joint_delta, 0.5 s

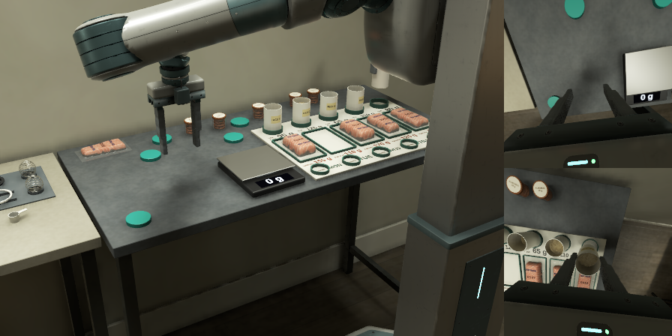R joints 86 52 -109 96 -95 68 -134, 600 -354 142, -1 1 -100, 0 -100 -1, 54. L joints 37 77 -59 124 69 -78 45, 410 440 134, 0 0 -100, 0 -100 0, 76. Torso joints 895. Base. Camera -828 911 761, 78 -42 -47, -48 -88 -1

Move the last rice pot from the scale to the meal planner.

R480488473472487456493493 L503502502503503497501500 T497 B500500500
